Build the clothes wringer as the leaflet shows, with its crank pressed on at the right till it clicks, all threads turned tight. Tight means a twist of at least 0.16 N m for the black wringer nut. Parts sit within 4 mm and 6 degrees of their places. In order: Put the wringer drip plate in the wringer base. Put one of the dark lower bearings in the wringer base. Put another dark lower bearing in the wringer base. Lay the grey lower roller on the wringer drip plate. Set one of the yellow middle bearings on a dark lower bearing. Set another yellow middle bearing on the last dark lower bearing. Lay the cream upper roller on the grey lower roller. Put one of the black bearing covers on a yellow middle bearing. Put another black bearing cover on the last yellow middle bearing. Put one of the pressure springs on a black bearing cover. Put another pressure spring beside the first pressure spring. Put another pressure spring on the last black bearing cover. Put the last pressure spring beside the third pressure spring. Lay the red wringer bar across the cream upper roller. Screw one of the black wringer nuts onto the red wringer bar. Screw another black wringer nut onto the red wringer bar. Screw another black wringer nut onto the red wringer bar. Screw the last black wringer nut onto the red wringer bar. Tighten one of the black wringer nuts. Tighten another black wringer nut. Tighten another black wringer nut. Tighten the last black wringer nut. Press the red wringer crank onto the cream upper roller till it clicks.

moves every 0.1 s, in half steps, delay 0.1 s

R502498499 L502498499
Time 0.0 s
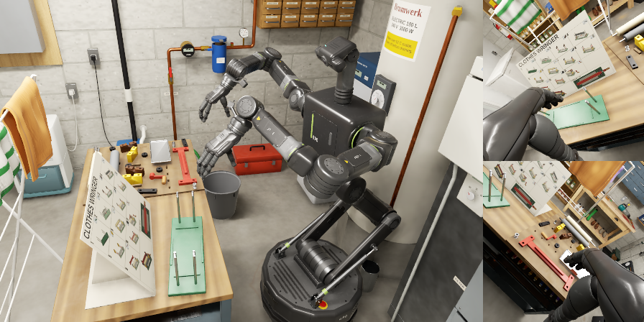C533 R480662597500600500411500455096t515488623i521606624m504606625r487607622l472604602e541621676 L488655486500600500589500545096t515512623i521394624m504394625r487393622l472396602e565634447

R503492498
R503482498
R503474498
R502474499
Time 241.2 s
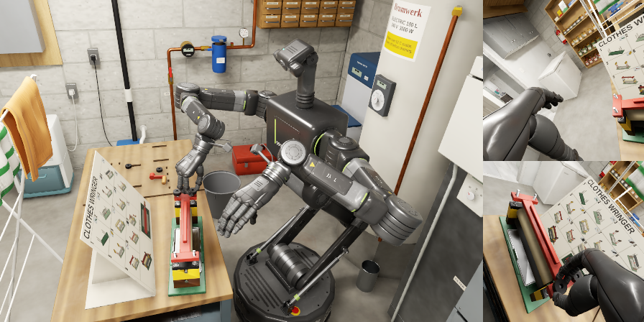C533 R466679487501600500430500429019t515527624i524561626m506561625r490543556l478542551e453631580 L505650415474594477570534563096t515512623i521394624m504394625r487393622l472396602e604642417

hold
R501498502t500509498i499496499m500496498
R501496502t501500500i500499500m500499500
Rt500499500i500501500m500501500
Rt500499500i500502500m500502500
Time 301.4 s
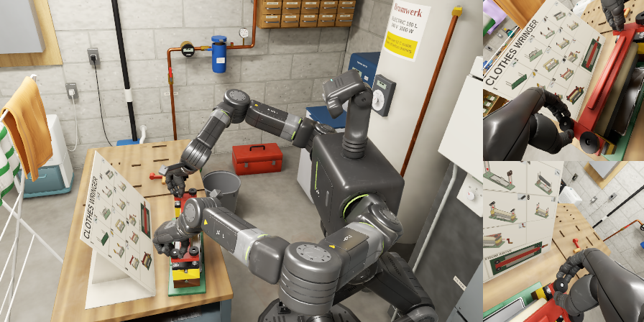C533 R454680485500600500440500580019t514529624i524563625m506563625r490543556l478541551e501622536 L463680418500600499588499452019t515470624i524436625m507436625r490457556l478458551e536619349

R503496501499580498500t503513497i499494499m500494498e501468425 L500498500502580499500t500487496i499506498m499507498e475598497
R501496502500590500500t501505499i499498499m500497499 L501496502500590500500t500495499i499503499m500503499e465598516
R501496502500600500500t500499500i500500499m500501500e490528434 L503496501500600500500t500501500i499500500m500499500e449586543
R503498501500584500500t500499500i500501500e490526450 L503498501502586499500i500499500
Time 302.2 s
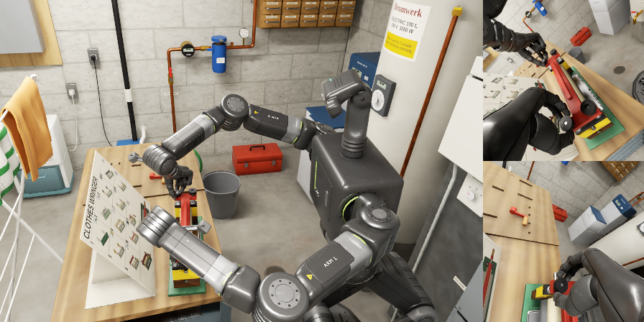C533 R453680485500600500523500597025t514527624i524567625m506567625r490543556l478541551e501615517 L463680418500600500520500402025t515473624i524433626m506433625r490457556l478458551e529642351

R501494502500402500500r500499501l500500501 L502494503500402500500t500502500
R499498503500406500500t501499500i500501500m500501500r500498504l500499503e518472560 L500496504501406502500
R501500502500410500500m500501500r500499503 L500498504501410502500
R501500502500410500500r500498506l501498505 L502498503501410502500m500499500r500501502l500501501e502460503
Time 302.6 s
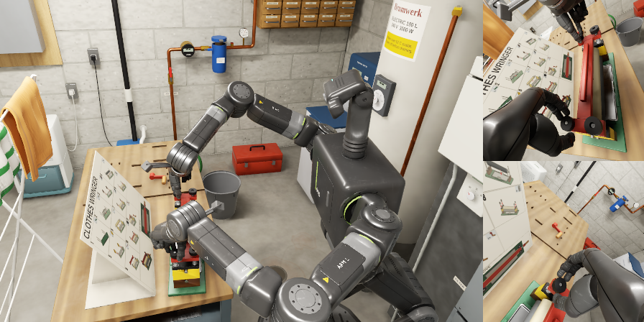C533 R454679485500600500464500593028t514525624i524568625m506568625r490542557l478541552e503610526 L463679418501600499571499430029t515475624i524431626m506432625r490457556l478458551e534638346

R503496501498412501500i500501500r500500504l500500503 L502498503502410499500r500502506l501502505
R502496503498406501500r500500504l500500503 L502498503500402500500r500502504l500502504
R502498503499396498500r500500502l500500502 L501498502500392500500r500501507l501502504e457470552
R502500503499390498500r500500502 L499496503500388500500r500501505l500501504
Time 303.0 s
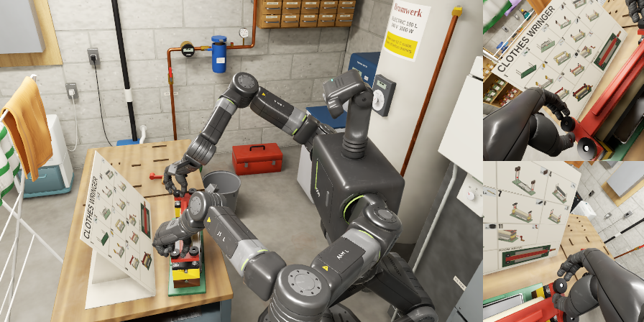C533 R454679485500600500410500544030t514525624i524569625m506569625r490541563l478540557e509609546 L463680418501600500600499497029t515475624i524431626m506431625r490459560l478460555e530630352

R502498503500390500500r500500502l501500502e534530594 L499496503500390500500r500501505
R501498502498394501500r500500502 L501498502499392498500r500500502l500500503
R501498502498404501500l501500501 L503498501499402498500i500499500r500500501e455486579
R500500500498414501500r500499501l500499501 L504500500499412498500e465470577
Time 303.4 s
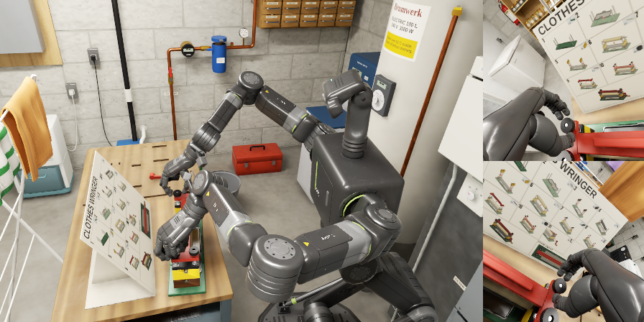C533 R454679485500600501403500478030t514525624i524570625m506569625r490541565l479540559e514614559 L462679418500600501580500560029t515476624i524431626m506431625r490460566l478461559e522627363

R502498499500418500500e505524520 L504498500499418498500e476450580
R502500499500418500500e494552518 L503500498499418498500e483446583
R502498499500418500500e484584512 L502498499500416500500e488454580
R501504502500418500500m500499500e473600498 L502500499500416500500i500502500m500501500
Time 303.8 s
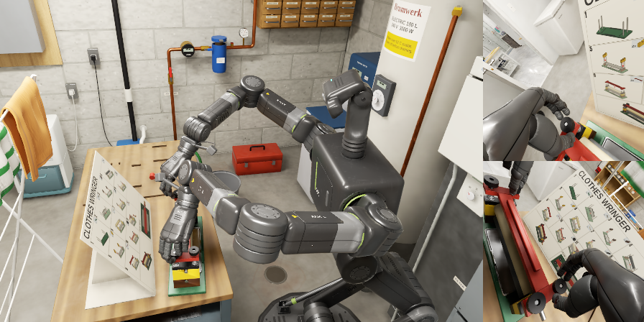C533 R454679485500600501432500427030t514525624i524570625m506569625r490540566l478539560e515622566 L463680418500600500531499595030t515476624i524430626m506431625r490460566l478461559e516618379

R500500500500410500500t501504500i500496500m500495500e466598474 L502500499500412500500t500496500i500506500m500505500e481504565
R502502499500400500500e457586449 L503504498500402500500e483514569
R504498495498410501500i500496500m501495500 L501498497500414500500t500496500i500506500m500505500e488504561
R504496495498450501500t500503500i500496500m501495500 L502498499500452500500t500496500i500506500m500505500
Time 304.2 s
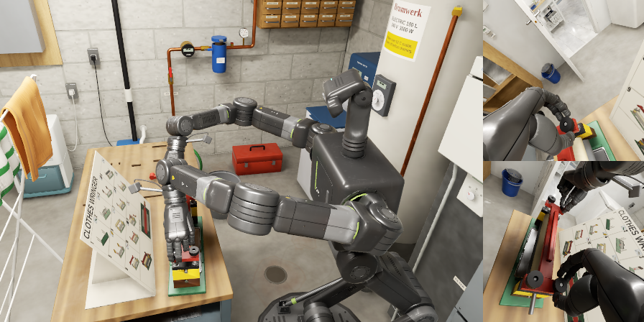C533 R454680485500600501489501401024t515527624i524567625m506565625r490540566l478539560e508641562 L463680418500600500467500594023t515473624i524435626m506435625r490460566l478461559e513617393

Rt500498500i500496500m500501500 Lt500498499i499502499m500501499
Ri500495500m500501500 Lt501492498i499504498m500505498r500500498l501500499
Rt500504499i499499500m500497499 L504498500t502486496i498506498m499507497r500500497l501500497
Rt501513497i499498499m500493498r500500498l501501498 Lt501488497i499506498m500506498
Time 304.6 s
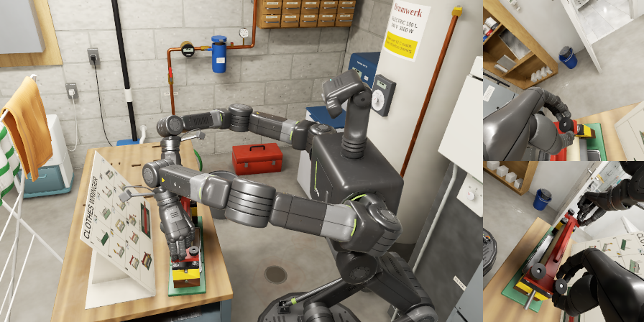C533 R454680485500600500512500401024t515525624i524563625m506565625r490540566l478539560e506643558 L462680418500600500448500585021t515472624i524437625m506435625r490460566l479461559e512617397

Rt500511498i499497498r500500497 Lt501487496r500500497l501500497
R501498502t500511498i499495498m499494498l501500497 Lt501486496i499507498m500507497r500500497l501499497
Rt500511497m499493497r500500497l501500497 Lt501485496i498508498
Rr500500497 Lr500500497l500500498
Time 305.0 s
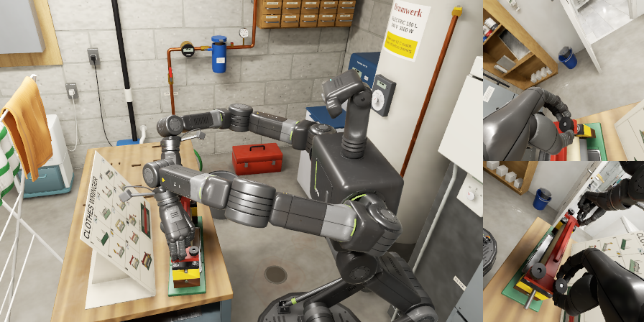C533 R454680485500600500511500401020t515528624i524563625m506563626r490540564l479539557e506643558 L463680418500600500448500586020t516471624i524437625m506436625r490460561l479461555e512617397

Rt501512497i499494498m500492497r500500497l500500498 Ll500500498
Rt501514496i499493498r500500497l500500498 Lr500499497l500500498
Rt501515496i499492498m500491497l500500498
R503498501500504500500r500501497l500501498 L504496500500504500500
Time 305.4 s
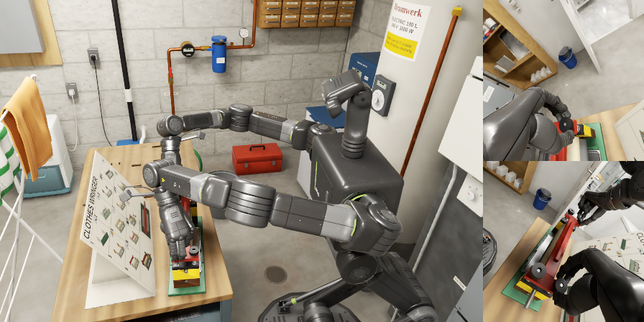C533 R454680485500600500511500401020t516528624i524563625m506563625r490540560l479539555e506643558 L462680418500600500448500586019t516471624i524437626m506436625r490460559l479460553e512617397

R503498501501538502500l500501498 L503498498500538500500r500499498l500499499
R502498499503576501500m500490496l500501498e531480547 L503498498500576500500
R503498501500596500500t500515496r500501498 L504496500501596502500t500487497i499506498m500505498
R503498501500598500500 L503498498500596500500t499487496r499499499l500499499e526464451
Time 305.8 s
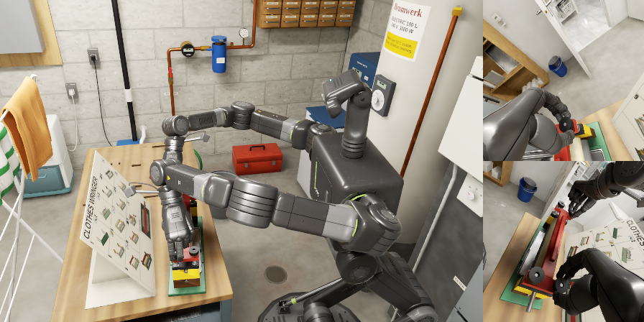C533 R454680485500600501486501401019t516529624i524563625m506563626r490541558l479541552e509642563 L463680418500600500472500596019t516471624i523437626m506437625r490458557l479460551e514614394

R503500501500592500500e521462522 L502498499500592500500t498485496i499508498m500506498
R502498499500590500500m499490496r499501499l500501499 L502498499500590500500t498485495i499508497r499499499
R502498499500592500500e499460491 L503496498500590500500r500499500
R502498499501594502500 L502498496500592500500
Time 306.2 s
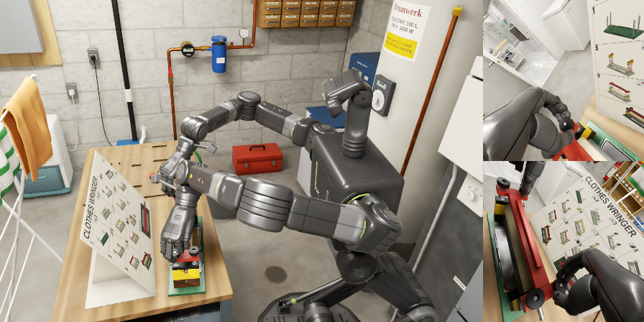C533 R454680485501600500428500430019t515529624i524563625m507563626r490542556l478541551e514634568 L463680418500600500537500593019t516471624i524437626m506437625r490458556l478459551e519608383

R502498499501600502500 L501498497500600500500e541500417
R502498499500610500500e465470439 L501496497502608499500
R502498499500612500500 L503496498503610501500
R502498499502610499500 L503496498503610501500e547532413
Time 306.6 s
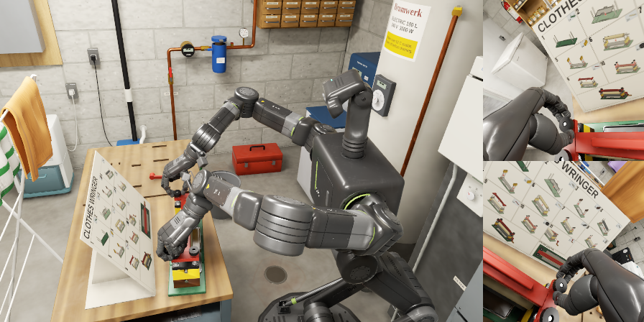C533 R454680485500600500400500504019t515528624i524563625m506563625r490542556l478542551e507627556 L463680418501600500593499538019t516471624i524437625m506436625r490457556l478459551e530609362

R503498501502606499500 L502496499501606502500
R503498501500594500500e469494418 L502496499501594502500
R504498500500584500500e479480424 L502496499501582502500t498486496
R504498500500580500500e488462423 L502496499503580501500e511520479
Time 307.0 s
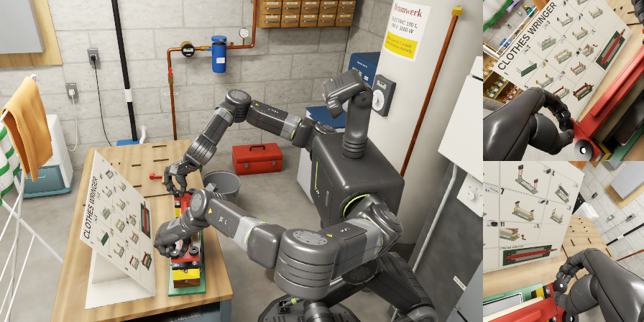C533 R453680485500600500422500563019t515528624i524562625m506562625r490542556l478542551e502626543 L463680418501600499597499475019t516470624i524437625m506436625r490457556l478459551e535614352

R503498501502578499500e496452420 L500496500502578499500e495566477
R503498501500578500500e500456420 L500496500500578500500e485602479
R503498501500580500500t500512497i499495498m500493497r500501500e503466423 L501496497502580499500t500489497i499505499m500506498e472606496
R503498501500590500500t500504499i500498499m500498499 L499496498500590500500t500496499i500501500m500502499e462602518
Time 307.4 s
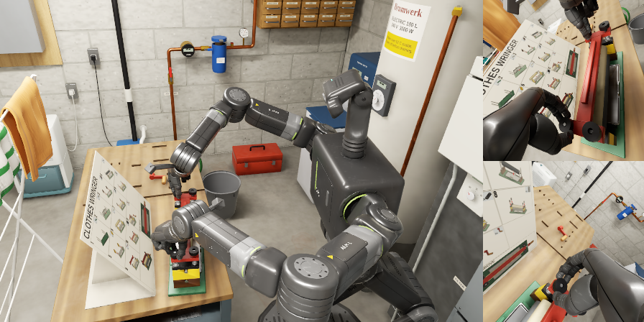C533 R454680485500600500469500595019t515528624i524563625m506563625r490542556l478542551e501617528 L463680418501600499568499427019t514471624i524437625m506436625r490457556l478459551e535627347

R503498501500600500500t500499500i500501500m500501500r500499500 L500496500500602500500t500501500i500499500m500499500e449598543
R503498501500576500500t500499500i500501500m500501500r500499500 L501498502502578499500t500502500i500499500m500499500
Rt500498500i500502500m500501500 L504498502502536499500t500503500i500499500m500498500
R504496502498478501500t500497500i500502500m500501500e504486507 L504496500500478500500t500502500i500498500m500497500
